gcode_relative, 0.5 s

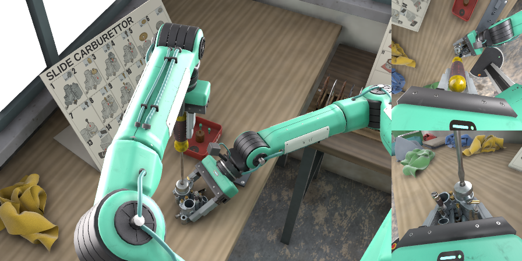R 558 -61 20, 34 81 -47, 92 -39 0, 75. L 573 -67 283, -4 10 -99, -91 -42 0, 31. Base. Camera 139 433 1053, 40 -51 -76, -79 -61 -1

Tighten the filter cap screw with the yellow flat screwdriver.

T1 G91 G1 X0.0 Y0.0 Z0.0 A0.0 B0.0 C0.0 S65.2
T2 G91 G1 X-0.5 Y-0.5 Z-2.7 A-0.3 B0.2 C29.2 S0.0
